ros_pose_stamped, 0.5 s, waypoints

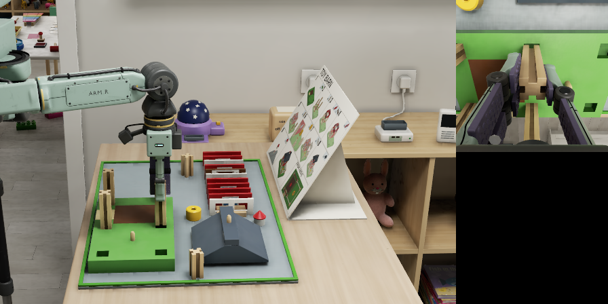R 647 -195 124, 0 0 -100, 20 -98 0, 23. Base. Camera 971 -1671 815, -11 92 -37, 99 13 2
pose: {position: {x: 0.6475, y: -0.1954, z: 0.1235}, orientation: {x: -0.995, y: -0.102, z: 0.000, w: 0.001}}
gripper: {position: 0.0232}
base: {forward: 0.0000, left: 0.0000, turn_left: 0.000}

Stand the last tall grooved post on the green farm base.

pose: {position: {x: 0.6482, y: -0.1944, z: 0.1034}, orientation: {x: -0.995, y: -0.102, z: 0.002, w: -0.008}}
gripper: {position: 0.0004}
base: {forward: -0.0003, left: 0.0002, turn_left: 0.000}
